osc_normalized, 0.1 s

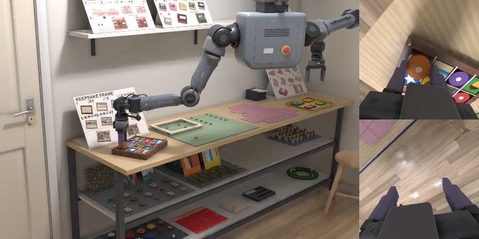R 389 -533 304, 0 0 -100, 0 -100 0, 94. L 181 721 66, -1 -2 -100, 91 -41 0, 49. Base. Camera -2229 1108 908, 92 -27 -28, -28 -96 1

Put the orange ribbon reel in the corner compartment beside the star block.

[0.000, 0.000, 0.000, 0.000, 0.000, 0.000, -1.00, 0.002, 0.001, -0.027, 0.000, 0.000, 0.000, 0.18, 0.000, 0.000, 0.000]
